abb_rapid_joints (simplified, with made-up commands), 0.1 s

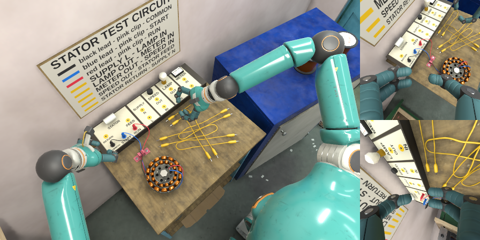R joints 144 70 -117 113 75 -33 -79, 606 -96 122, 59 36 -72, -81 34 -48, 29, tips 0 -24 130, 12 22 130, -12 22 130. L joints 115 71 -60 73 -69 84 -125, 637 214 217, 23 -46 -86, -92 -39 -4, 29, tips 0 24 130, 12 -23 131, -12 -22 131. Torso joints 387. Base. Camera 253 241 942, 34 -32 -88, -73 -68 -3
T_ROB_R: MoveAbsJ [144.3,69.7,-116.6,113.3,74.8,-33.4,-79.3], v10, fine, tool0;
T_ROB_R: g_MoveTo 28.8;
T_ROB_R: Set_thumb [0.0,-23.5,129.5];
T_ROB_R: Set_index [11.5,22.3,130.4];
T_ROB_R: Set_middle [-11.5,22.3,130.4];
T_ROB_L: MoveAbsJ [114.6,70.6,-60.0,72.7,-68.5,84.2,-125.1], v10, fine, tool0;
T_ROB_L: g_MoveTo 29.2;
T_ROB_L: Set_thumb [0.0,23.7,129.7];
T_ROB_L: Set_index [11.5,-22.9,131.1];
T_ROB_L: Set_middle [-11.5,-22.3,130.6];
Set_torso [386.6];
Set_base [0.0,0.0,0.0];

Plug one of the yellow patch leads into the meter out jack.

T_ROB_R: MoveAbsJ [144.5,58.5,-117.1,102.6,91.3,-44.2,-88.9], v500, fine, tool0;
T_ROB_R: g_MoveTo 29.3;
T_ROB_R: Set_thumb [0.0,-24.1,129.3];
T_ROB_R: Set_index [11.5,22.5,130.5];
T_ROB_R: Set_middle [-11.5,22.5,130.5];
T_ROB_L: MoveAbsJ [114.6,70.6,-60.0,72.6,-68.5,84.3,-125.1], v20, fine, tool0;
T_ROB_L: g_MoveTo 29.4;
T_ROB_L: Set_thumb [0.0,23.2,129.7];
T_ROB_L: Set_index [11.5,-23.0,131.0];
T_ROB_L: Set_middle [-11.5,-22.2,130.5];
Set_base [-0.1,0.0,0.0];
